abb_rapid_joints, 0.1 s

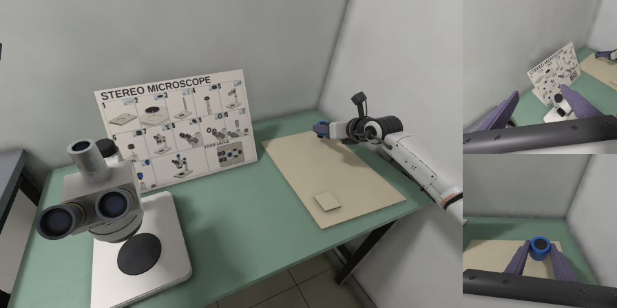R joints 42 44 -31 65 -132 36 5, 735 -451 794, 84 0 -54, -1 -100 0, 46. L joints 95 66 -46 110 -89 88 21, 505 272 1164, 69 -32 -65, -42 -91 0, 103. Torso joints 267. Base. Camera 153 -15 1244, 74 -13 -66, -18 -98 0
T_ROB_R: MoveAbsJ [42.2,43.8,-31.3,64.9,-132.3,36.0,5.0], vmax, fine, tool0;
T_ROB_R: g_MoveTo 46.4;
T_ROB_L: MoveAbsJ [95.0,65.6,-46.0,110.0,-88.7,88.2,21.3], vmax, fine, tool0;
T_ROB_L: g_MoveTo 102.7;
Set_torso [267.5];
Set_base [0.0,0.0,0.0];

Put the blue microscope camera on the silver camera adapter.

T_ROB_R: MoveAbsJ [40.4,46.6,-30.2,76.7,-135.7,42.5,12.0], vmax, fine, tool0;
T_ROB_R: g_MoveTo 36.4;
Set_base [0.1,0.1,0.0];
